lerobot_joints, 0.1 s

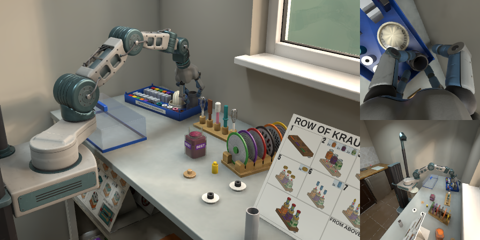R joints -38 25 52 58 -3 44 86, 795 251 88, 41 13 -90, 33 -94 1, 37, tips 0 -28 158, 51 0 158, 0 28 159, -51 0 158. Torso joints 588. Base. Camera -302 -1128 701, 55 74 -39, 80 -60 -1
{"j1.pos": -37.8, "j2.pos": 25.2, "j3.pos": 52.5, "j4.pos": 58.1, "j5.pos": -3.0, "j6.pos": 44.2, "j7.pos": 85.8, "grip.pos": 23, "thumb_x.pos": 0.0, "thumb_y.pos": -28.1, "thumb_z.pos": 157.6, "index_x.pos": 51.0, "index_y.pos": 0.0, "index_z.pos": 157.8, "middle_x.pos": 0.0, "middle_y.pos": 27.9, "middle_z.pos": 159.0, "ring_x.pos": -51.1, "ring_y.pos": 0.0, "ring_z.pos": 157.9, "t1.pos": 588.1, "forward.pos": 0.0, "left.pos": 0.0, "turn_left.pos": 0.0}

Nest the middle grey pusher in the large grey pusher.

{"j1.pos": -37.8, "j2.pos": 25.2, "j3.pos": 52.6, "j4.pos": 58.0, "j5.pos": -3.0, "j6.pos": 44.3, "j7.pos": 85.8, "grip.pos": 14, "thumb_x.pos": 0.0, "thumb_y.pos": -29.1, "thumb_z.pos": 157.6, "index_x.pos": 50.9, "index_y.pos": 0.0, "index_z.pos": 157.8, "middle_x.pos": 0.0, "middle_y.pos": 20.9, "middle_z.pos": 157.0, "ring_x.pos": -51.4, "ring_y.pos": 0.0, "ring_z.pos": 157.9, "t1.pos": 587.9, "forward.pos": 0.0, "left.pos": 0.0, "turn_left.pos": 0.0}
